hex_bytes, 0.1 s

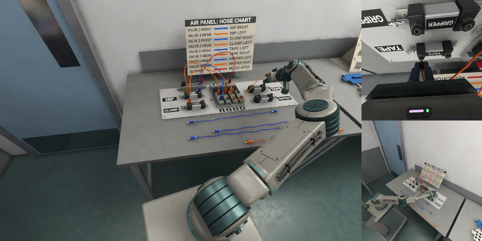R 507 575 783, -8 77 64, -99 1 -14, 12. Base. Camera 656, 0 77 64, 100 0 0

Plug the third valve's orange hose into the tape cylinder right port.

82480182A800800800FFF800800800
